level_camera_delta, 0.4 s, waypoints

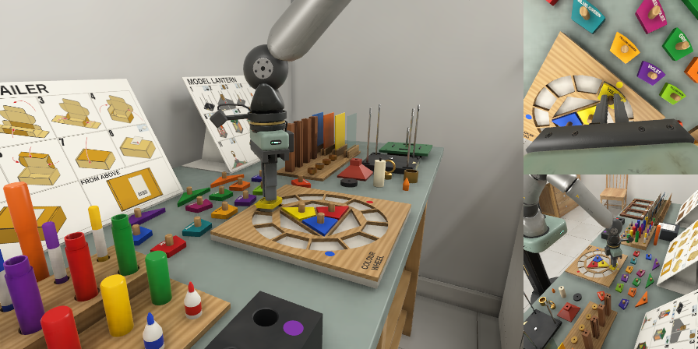R 7 211 580, 0 100 0, -22 0 98, 11. Base. Camera 1040, -1 29 96, 100 3 0

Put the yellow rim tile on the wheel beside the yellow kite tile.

R499509500500499500489 B500500500
